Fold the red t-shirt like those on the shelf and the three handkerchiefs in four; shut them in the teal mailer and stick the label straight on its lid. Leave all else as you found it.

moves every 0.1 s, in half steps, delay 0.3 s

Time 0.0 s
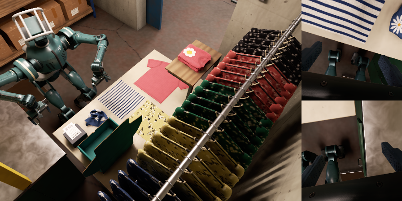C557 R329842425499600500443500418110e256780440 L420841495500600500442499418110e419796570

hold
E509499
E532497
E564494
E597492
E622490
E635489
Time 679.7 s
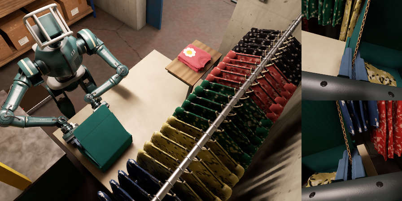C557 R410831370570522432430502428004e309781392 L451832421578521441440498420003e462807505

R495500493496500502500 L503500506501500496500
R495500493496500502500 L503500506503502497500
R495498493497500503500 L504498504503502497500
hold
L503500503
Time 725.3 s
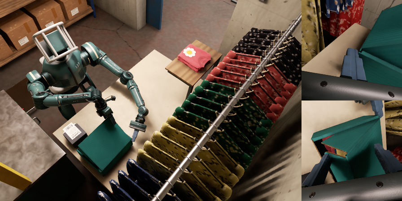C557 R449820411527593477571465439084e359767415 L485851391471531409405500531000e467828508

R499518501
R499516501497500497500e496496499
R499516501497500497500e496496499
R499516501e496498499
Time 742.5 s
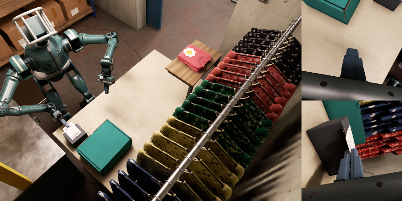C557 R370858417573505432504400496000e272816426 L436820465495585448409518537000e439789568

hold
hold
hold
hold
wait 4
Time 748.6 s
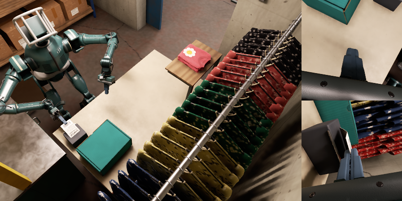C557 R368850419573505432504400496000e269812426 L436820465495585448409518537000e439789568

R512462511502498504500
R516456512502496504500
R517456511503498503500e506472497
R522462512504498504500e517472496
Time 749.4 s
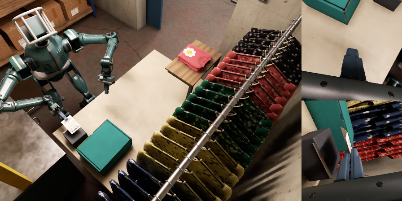C557 R373839422575510434508401494000e272804425 L436820465495585448409518537000e439789568

R542480514502498504500
R542480514504498504500
R539482514504496504500
R522488509
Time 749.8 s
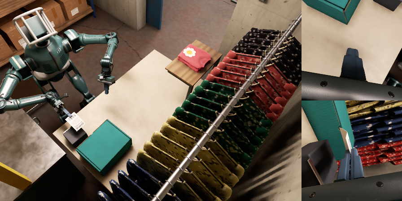C557 R382834425576514437511401492000e280801425 L436820465495585448409518537000e439789568

R506496503
R500500500
hold
B501500500
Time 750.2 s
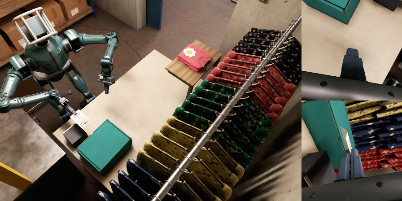C557 R389831427577517438514401490000e284799425 L436820465495585448409518537000e439789568

B508501500
B520503500
B534504500
B545506500
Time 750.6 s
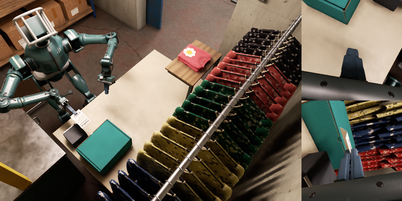C557 R389831427577517438513401490000e285799424 L436820465496585448409518537000e440789567

B554507500
B558507501
B559507501
B557507500
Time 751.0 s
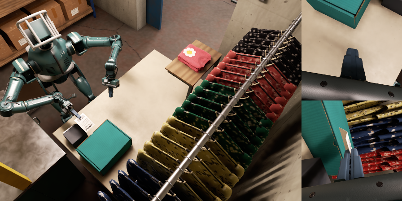C557 R401831416577517438513401490000e300799412 L449820454496585448409518537000e454789555

B551507500
B541506500
B528504500
B515502500
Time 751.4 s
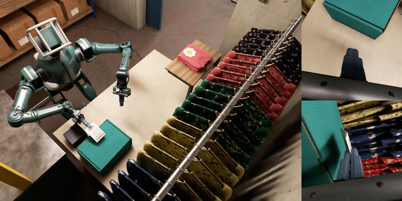C557 R421831399577517438514401490000e319799396 L469821438495585448409518537000e473789539

hold
hold
hold
hold
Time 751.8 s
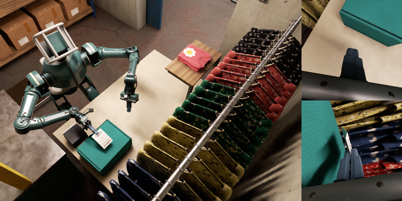C557 R430831392577517438514401490000e326799391 L478821431495585448409518537000e480789533

hold
hold
hold
R501502499 L486506474500496503500
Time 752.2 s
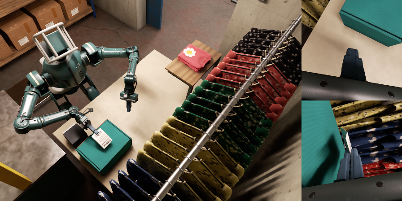C557 R429831393577517438514401490000e325799391 L477820431496585448409518537000e479789534

R504506496 L472510450499494507500
R504508493501500501500 L466512439499494507500
R503506494 L466512439496492507500
R504506496501500501500 L466510439496492507500
R503508494 L468510441499494507500e479498446
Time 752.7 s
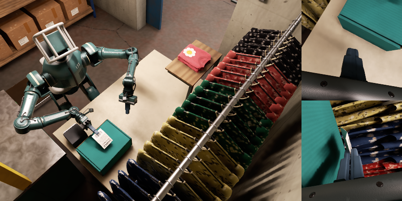C557 R430832392577517438514401490000e326799391 L473822424494585447407515534000e478790525

R503506494501500501500 L468512441499494507500e476496446
R503506494 L468510441496492507500
R505506494 L469512442496492507500
R505508494501500501500 L469510442499492507500
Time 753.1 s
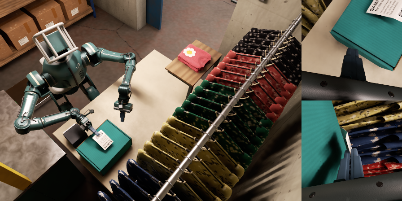C557 R431833391577518439515402489000e326800391 L466824411492584446405510529000e473790513

R503506494 L468510441499492507500
R503506494 L468512441496494507500
R504506496501500501500 L468512441496494507500
R504506496 L469508445499494507500
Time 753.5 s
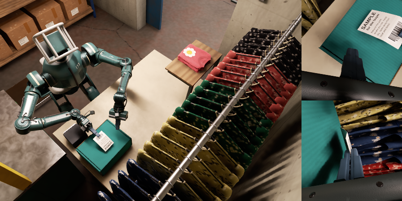C557 R432835389576520439515402488000e326800391 L459827398491583444403505523000e467792501

L480504465499496504500
L494502489
hold
hold
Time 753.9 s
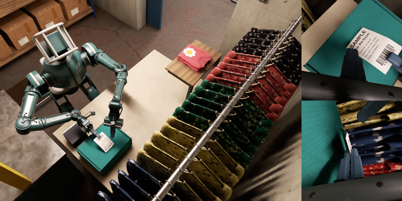C557 R432836388576521439516402487000e326801391 L452829385489581443402500519000e459794491

hold
hold
hold
hold
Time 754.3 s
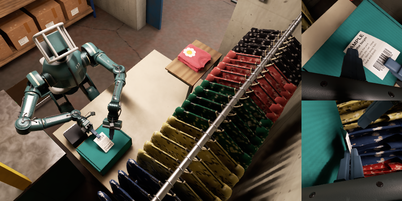C557 R432836388576521439516402487000e326801391 L452829385489581442402500519000e459794492

hold
R500502500 L499502499
R500504500 L497504494e494492495
R500506500 L495506493e492494490
R500506500 L494504492
R500508500 L493508493500498500500
R500508500 L494506492
R500506500 L495506493
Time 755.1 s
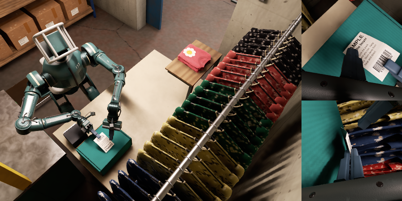C557 R432837388576521439516402487000e326801391 L451830384489581442402500519000e458794490

R500506500 L495506493
R499508501 L494506492
R499506501 L494508492
R499506501 L495508493
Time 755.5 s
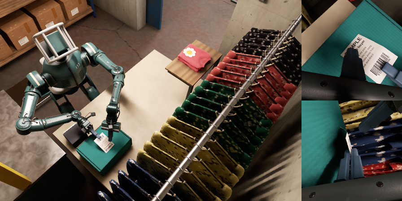C557 R432838388576521439516402487000e327802391 L450831382490581442402500518000e457794489

R499506501 L497508494
R497506503 L494508495
R497506503 L494508495
R497508500 L495508493
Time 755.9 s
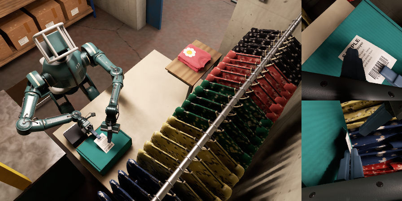C557 R432840389576521439516402487000e327803391 L449833381490581442402500518000e455795487

R497508500 L495508493
R499508501 L495508493
R499506501 L496508496
R499506501 L496510496
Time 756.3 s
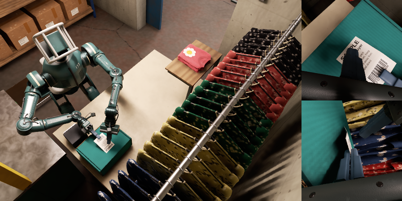C557 R431841389576521439516402487000e327804391 L448835379490581442402500518000e454796486

R499508501 L497510494
R499508501 L497510494
R499506501 L496510496
R499506501 L497510497
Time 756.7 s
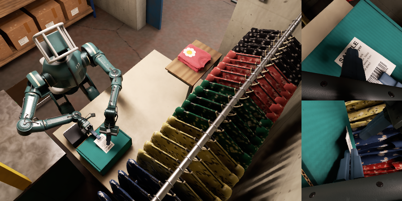C557 R431842390576521439516402487000e327805391 L447837378490581442402500518000e453798485

R499506501e504498501 L497510497
R500506500 L498510496
R500504500 L499508499
hold
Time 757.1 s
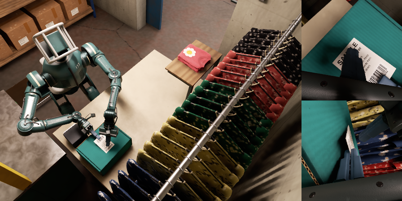C557 R431844390576521439516402487000e327805391 L446839377490581442402500518000e452799484

L500500500
hold
hold
hold
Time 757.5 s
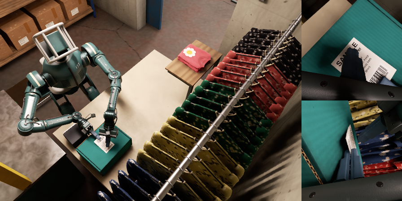C557 R431845390576521439516402487000e327805391 L446840377490581442402500518000e452799484

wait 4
L500502500
L500504500
L500506500
L500506500
L500506500
L500506500
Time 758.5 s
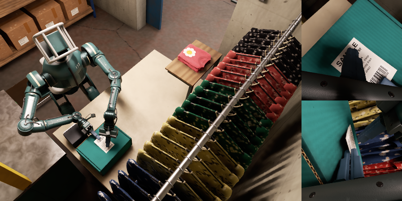C557 R431845390576521439516402487000e327805391 L445841377490581442402500518000e452800484

L500506500
L500506500
L500506500
L500506500500502500500
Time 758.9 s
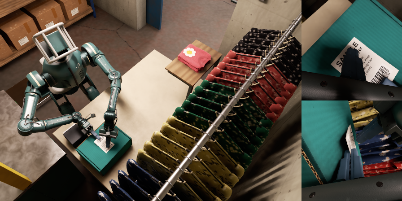C557 R431845390576521439516402487000e327805391 L445842377490581442402500518000e452800484

L500504500
L499504499
L499504499
L500506500
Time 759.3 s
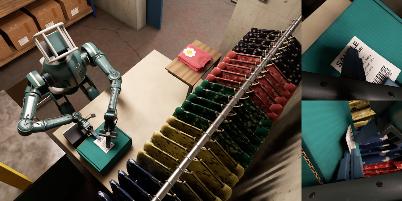C557 R431845390576521439516402487000e327805391 L446843377489581442402500518000e452801484

L500506500
L500506500
L500506500
L500510500
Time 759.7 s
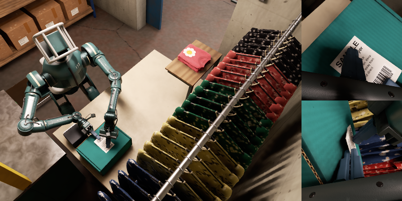C557 R431845390576521439516402487000e327805391 L445844377489581442402500519000e452802484

L500512500
L500498500
hold
hold
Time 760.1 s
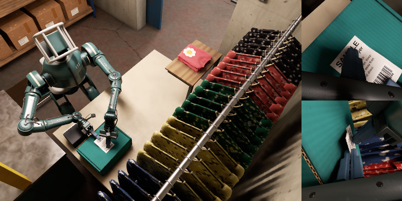C557 R431845390576521439516402487000e327805391 L445845377489581442402500519000e452802484

hold
hold
hold
hold
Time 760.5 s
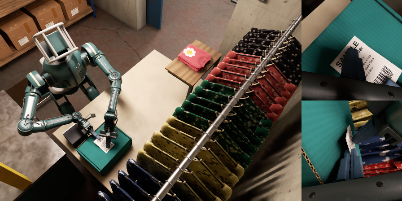C557 R431845390576521439516402487000e327805391 L445844377489581442402500519000e452802484

L499504501
L499506501
L500506500
L501506499
hold
